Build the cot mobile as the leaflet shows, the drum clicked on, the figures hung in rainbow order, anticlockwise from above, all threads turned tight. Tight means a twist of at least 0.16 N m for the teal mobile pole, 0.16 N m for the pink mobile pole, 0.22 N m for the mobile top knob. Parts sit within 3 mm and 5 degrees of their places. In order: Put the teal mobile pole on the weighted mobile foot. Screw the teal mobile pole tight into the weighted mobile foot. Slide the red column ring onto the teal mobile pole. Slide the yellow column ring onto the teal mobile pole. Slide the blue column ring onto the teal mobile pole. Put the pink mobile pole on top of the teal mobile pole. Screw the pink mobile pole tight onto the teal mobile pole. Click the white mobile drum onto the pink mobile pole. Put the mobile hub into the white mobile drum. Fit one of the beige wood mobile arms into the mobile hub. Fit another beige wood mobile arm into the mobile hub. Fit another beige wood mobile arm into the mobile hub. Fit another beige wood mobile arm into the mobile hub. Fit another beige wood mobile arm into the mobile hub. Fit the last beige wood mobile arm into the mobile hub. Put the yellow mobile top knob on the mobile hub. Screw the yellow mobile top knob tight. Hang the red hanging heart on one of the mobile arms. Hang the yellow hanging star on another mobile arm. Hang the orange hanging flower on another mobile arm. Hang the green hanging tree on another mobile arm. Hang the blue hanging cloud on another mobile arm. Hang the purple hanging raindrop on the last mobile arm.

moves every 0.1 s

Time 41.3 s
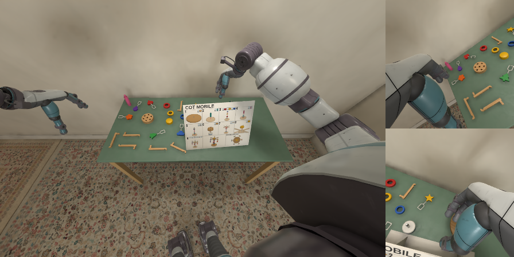C554 R541623403479594472499529596046t521525654i534591655m509591654e634596313 L375606342500600500495500400119t522514652i530370654m506370654e341574208 E480554

R458479475478485486500
R463482479483489484500e454488547
R473487486489493487500e469481535
R486493493494496492500e485483521
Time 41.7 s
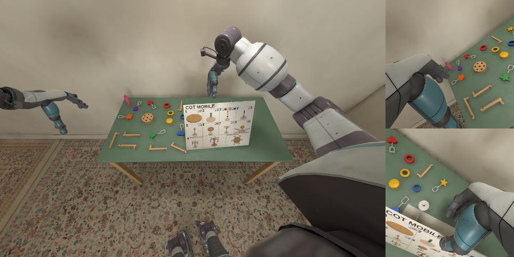C554 R530616394502588452495548587046t521525654i534592655m509591654e619591330 L375607342500600500495500400119t522514652i530370654m506370654e342574208 E480554

R496496497e494491509
hold
hold
hold
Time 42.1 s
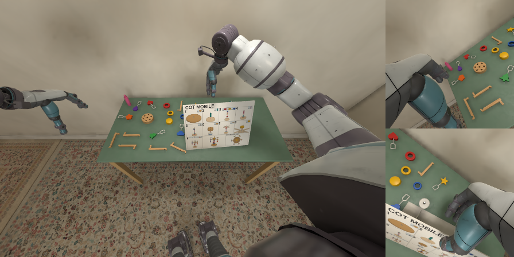C554 R529616394503587451495549587046t521525654i534592655m509591654e616589332 L375606342500600500495500400119t522514652i530370654m506370654e341574208 E480554

hold
R499501500
hold
R500502500
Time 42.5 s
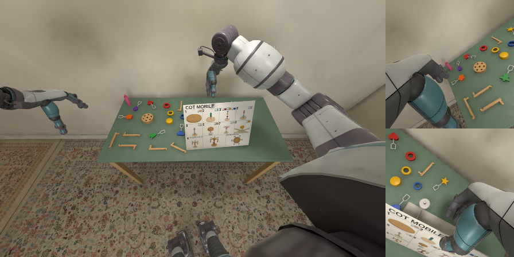C554 R529616394503587451495549587046t521525654i534592655m509591654e617589332 L375606342500600500495500400119t522514652i530370654m506370654e341574208 E480554

R500501500
hold
hold
R500505497t500505500i500497500m500498500e503497499
R501510494500499500500t500508500i500494500m500495500e508495498
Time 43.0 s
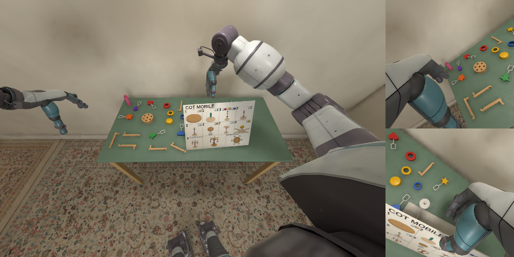C554 R529617394503587451495549587045t521526654i534591655m509591654e617589332 L375606342500600500495500400119t522514652i530370654m506370654e341574208 E480554

R502517491500498500500i500494500e512493495
R502522489500498500500t500506499i500494499m500495500e512497493
R502521489t500503500i500495500m500495500
R502520489499499500500t500500499i500499500m499500500
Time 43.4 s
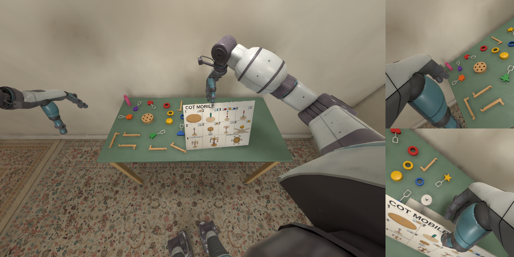C554 R530625390505587451493550586029t522534653i534583654m509584654e621588329 L375606342500600500495500400119t522514652i530370654m506370654e341574208 E480554

R501516492t500505499i499497500m500498500
R501514493t500501500i500499500
R501512494t500503499i500497499m500498499
R501507495t501511497i499493498m500494498
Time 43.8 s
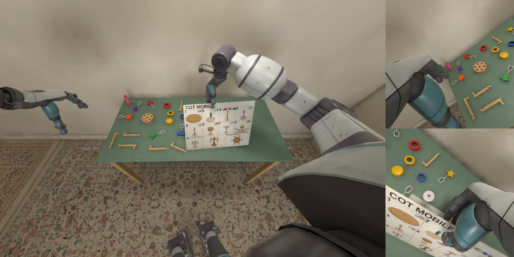C554 R530630386505587450492550586025t522536653i534581654m509582654e623590327 L375606342500600500495500400119t522514652i530370654m506370654e341574208 E480554

R500504497t500499500i500499500m500499500
Rt500504500i500498500m500498500
Rt499493502i501504501m500502501
Rt500496502i500501501m500500501
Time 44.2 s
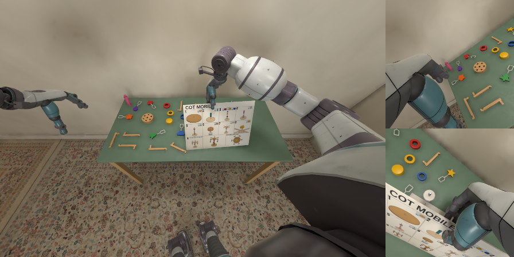C554 R530632386505587450492550586021t522538653i534579654m509580654e624590326 L375606342500600500495500400119t522514652i530370654m506370654e341574208 E480554

Rt500500501i500497501m500497501
Rt500504500m500496500
Rt500506500i500494500m500495500
R500501500t500505500i500493500m500495500
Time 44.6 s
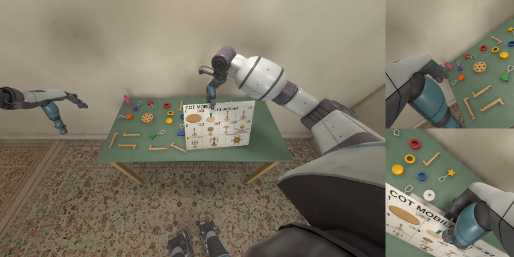C554 R530631386505587450492550586014t522541653i534574655m509576654e624590326 L375606342500600500495500400119t522514652i530370654m506370654e341574208 E480554

Rt500504500i500494499m500495500
Rt500505500i500493500m500495500
Rt500504500i500499500m500495500
Rt500504500m500495500
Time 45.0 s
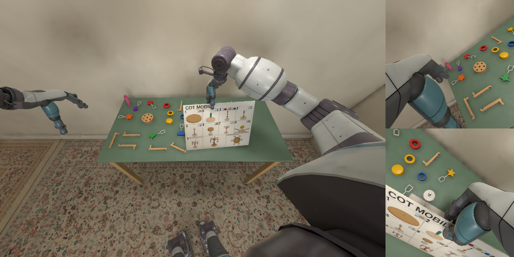C554 R530632386505587450492550586003t522546653i534569655m509570655e624590326 L375606342500600500495500400119t522514652i530370654m506370654e341574208 E480554

Rt500505500i500501499m500495500
Rt499505500m500500499
R500499500t500507497i499494498m500496497
Rt501515493i498490497m499492495
